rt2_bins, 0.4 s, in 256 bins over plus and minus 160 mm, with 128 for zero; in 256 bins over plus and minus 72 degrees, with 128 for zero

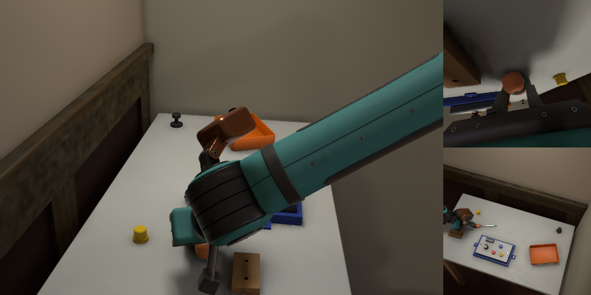R 766 163 16, 42 -57 -70, 81 59 1, 30. Camera 497 747 470, 34 -84 -42, -92 -39 3

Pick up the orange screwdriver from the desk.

0 128 128 128 128 128 128 154
